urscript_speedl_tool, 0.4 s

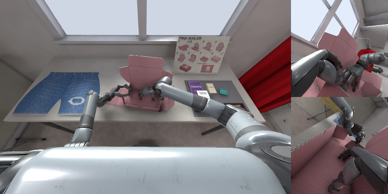R 11 651 392, -1 100 3, -98 -2 20, 87, tips 17 -5 124, 28 96 126, 6 102 124, -17 100 121. L -122 575 396, 97 19 -12, -20 48 -85, 16, tips 20 -35 122, 25 -66 124, 6 -67 124, -15 -72 122. Base. Camera 669, 0 85 53, 100 0 0

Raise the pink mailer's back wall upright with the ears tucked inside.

speedl(in_tool([0.000, 0.000, 0.000, 0.00, 0.00, 0.00]), a=5) # right
rq_move(64) # right
set_thumb([0.000, -0.005, 0.000]) # right
set_index([0.000, 0.004, 0.000]) # right
set_middle([0.000, 0.003, -0.002]) # right
set_ring([0.000, 0.000, 0.000]) # right
speedl(in_tool([-0.005, 0.002, 0.002, -0.02, -0.12, 0.20]), a=5) # left
rq_move(255) # left
set_thumb([0.004, -0.046, -0.013]) # left
set_index([-0.003, 0.032, -0.009]) # left
set_middle([0.000, 0.023, -0.004]) # left
set_ring([0.003, 0.012, -0.002]) # left
set_base([0.000, 0.000, 0.000])
